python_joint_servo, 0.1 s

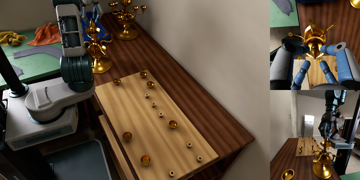R joints -7 -71 25 65 52 90 69, 362 402 317, 0 1 -100, 74 -67 0, 46, tips 0 -32 158, 32 0 158, 0 33 158, -32 0 158. Torso joints 587. Base. Camera 223 -656 853, 24 65 -72, 94 -35 -1
arm.servo_j([-0.125, -1.246, 0.432, 1.133, 0.911, 1.571, 1.201])
arm.gripper.move(0.046)
arm.move_thumb(0.000, -0.032, 0.158)
arm.move_index(0.032, 0.000, 0.158)
arm.move_middle(0.000, 0.033, 0.158)
arm.move_ring(-0.032, 0.000, 0.158)
torso.move(0.587)
base.move(0.000, 0.000, 0.000)

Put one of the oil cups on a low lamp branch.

arm.servo_j([-0.341, -0.984, 0.263, 1.306, 0.815, 1.569, 1.251])
